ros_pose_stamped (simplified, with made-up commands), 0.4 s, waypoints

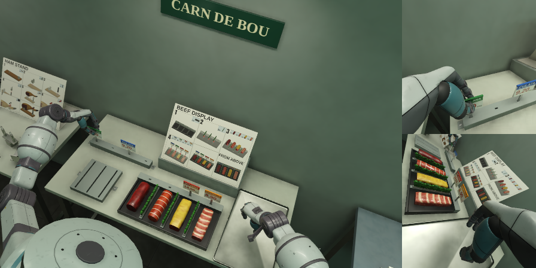R 664 -303 155, 13 -12 -98, 67 74 0, 58, tips 21 19 153, 30 98 155, 6 97 155. L 797 617 121, 7 -45 -89, -100 -5 -5, 5, tips 22 -44 153, 30 -69 155, 5 -70 155. Base. Camera -109 -258 1492, 63 20 -75, 41 -90 11
right_pose: {position: {x: 0.6637, y: -0.3034, z: 0.1554}, orientation: {x: 0.358, y: 0.929, z: -0.032, w: 0.083}}
right_gripper: {position: 0.0584}
right_thumb: {thumb_x: 0.0212, thumb_y: 0.0188, thumb_z: 0.1533}
right_index: {index_x: 0.0304, index_y: 0.0976, index_z: 0.1551}
right_middle: {middle_x: 0.0061, middle_y: 0.0975, middle_z: 0.1547}
left_pose: {position: {x: 0.7967, y: 0.6165, z: 0.1215}, orientation: {x: 0.701, y: -0.674, z: 0.187, w: 0.142}}
left_gripper: {position: 0.0050}
left_thumb: {thumb_x: 0.0216, thumb_y: -0.0443, thumb_z: 0.1532}
left_index: {index_x: 0.0303, index_y: -0.0692, index_z: 0.1550}
left_middle: {middle_x: 0.0053, middle_y: -0.0703, middle_z: 0.1547}
base: {forward: 0.0000, left: 0.0000, turn_left: 0.000}

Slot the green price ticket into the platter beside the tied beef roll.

right_pose: {position: {x: 0.6639, y: -0.3034, z: 0.1553}, orientation: {x: 0.358, y: 0.929, z: -0.032, w: 0.083}}
right_gripper: {position: 0.0583}
right_thumb: {thumb_x: 0.0209, thumb_y: 0.0184, thumb_z: 0.1533}
right_middle: {middle_x: 0.0061, middle_y: 0.0976, middle_z: 0.1547}
left_pose: {position: {x: 0.7967, y: 0.6166, z: 0.1247}, orientation: {x: 0.701, y: -0.674, z: 0.187, w: 0.142}}
left_gripper: {position: 0.0000}
left_thumb: {thumb_x: 0.0216, thumb_y: -0.0501, thumb_z: 0.1516}
left_index: {index_x: 0.0294, index_y: -0.0628, index_z: 0.1535}
left_middle: {middle_x: 0.0063, middle_y: -0.0677, middle_z: 0.1538}
base: {forward: 0.0000, left: -0.0001, turn_left: 0.000}
